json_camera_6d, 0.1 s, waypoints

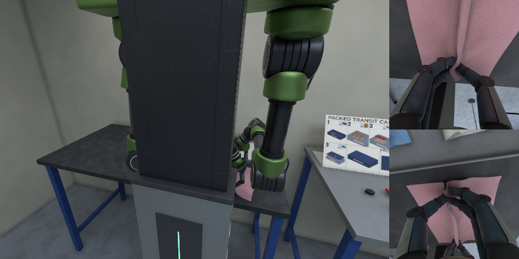R 247 191 1004, -1 94 35, 95 12 -29, 0, tips 0 -16 144, 12 1 145, -12 -3 145. L 175 259 834, -5 92 39, 95 17 -27, 0, tips 0 9 146, 12 -5 147, -12 -5 147. Base. Camera 577, 1 -93 -38
{"right": {"position": [0.247, 0.191, 1.004], "rotation": [0.316, -0.327, 0.891, 0.949, 0.122, -0.292], "gripper": 0.000, "thumb": [0.000, -0.016, 0.144], "index": [0.012, 0.001, 0.145], "middle": [-0.012, -0.003, 0.145]}, "left": {"position": [0.175, 0.259, 0.834], "rotation": [0.315, -0.356, 0.880, 0.948, 0.167, -0.271], "gripper": 0.000, "thumb": [0.000, 0.009, 0.146], "index": [0.012, -0.005, 0.147], "middle": [-0.012, -0.005, 0.147]}, "base": [0.000, 0.000, 0.000]}

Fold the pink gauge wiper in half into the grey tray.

{"right": {"position": [0.247, 0.165, 0.993], "rotation": [0.339, -0.318, 0.886, 0.941, 0.119, -0.318], "gripper": 0.000, "thumb": [0.000, -0.015, 0.143], "index": [0.012, 0.001, 0.145], "middle": [-0.012, -0.005, 0.144]}, "left": {"position": [0.175, 0.233, 0.824], "rotation": [0.337, -0.355, 0.872, 0.940, 0.185, -0.288], "gripper": 0.000, "thumb": [0.000, 0.000, 0.143], "index": [0.012, 0.002, 0.144], "middle": [-0.012, 0.002, 0.144]}, "base": [0.000, 0.000, 0.000]}
